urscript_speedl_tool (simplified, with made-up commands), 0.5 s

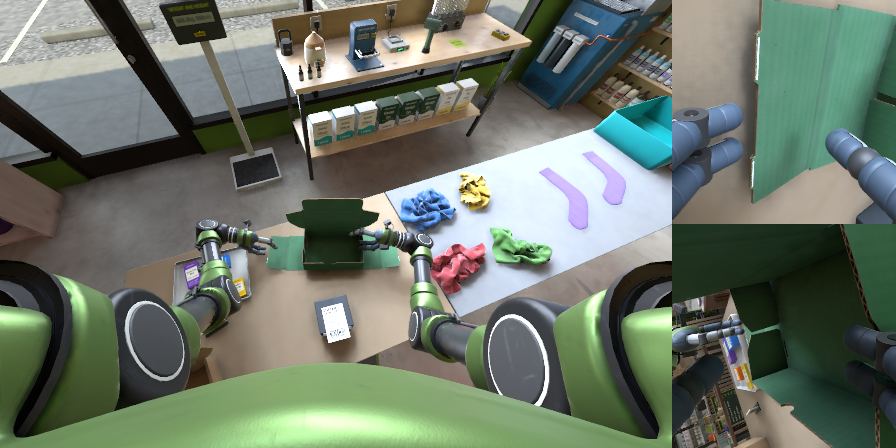R 87 824 402, -84 50 20, 49 86 -11, 73, tips 0 -46 145, 12 44 147, -12 45 147. L -283 884 388, 53 85 1, 85 -53 1, 50, tips 0 34 146, 12 -33 146, -12 -32 146. Base. Head 0 60. Camera 1735, 0 87 50, 100 0 0

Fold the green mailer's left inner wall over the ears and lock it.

right: speedl(in_tool([0.000, 0.000, 0.000, 0.00, 0.00, 0.00]), a=5)
right: rq_move(62)
right: set_thumb([0.000, 0.000, 0.000])
right: set_index([0.000, 0.000, 0.000])
right: set_middle([0.000, 0.000, 0.000])
left: speedl(in_tool([-0.001, 0.026, 0.033, 0.01, -0.01, 0.02]), a=5)
left: rq_move(153)
left: set_thumb([0.000, 0.000, 0.000])
left: set_index([0.000, 0.000, 0.000])
left: set_middle([0.000, 0.000, 0.000])
set_base([0.000, 0.000, 0.000])
set_head([0.00, 0.00])
